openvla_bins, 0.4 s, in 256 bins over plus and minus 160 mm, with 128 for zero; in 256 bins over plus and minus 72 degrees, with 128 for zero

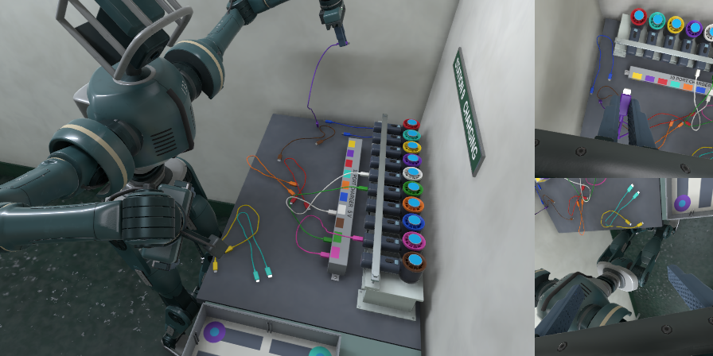R -152 86 694, -3 17 99, -20 96 -17, 110. L 245 -447 1284, 37 67 64, -24 74 -63, 12. Base. Camera 1012, -1 -72 -69

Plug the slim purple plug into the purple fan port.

128 128 128 128 128 128 255 140 222 135 127 126 130 0 128 128 128
